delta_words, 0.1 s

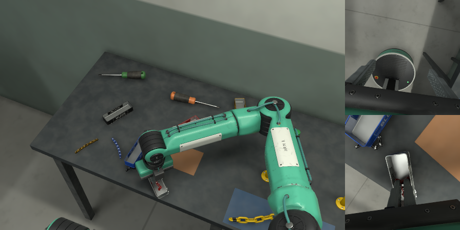R -68 1084 555, -1 100 0, 91 1 42, 6. L -210 903 225, 0 100 0, 40 0 91, 110. Camera 1115, -1 80 61, 100 1 0

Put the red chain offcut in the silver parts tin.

R right 1 down 5 close 6 L right 0 tipaway 0
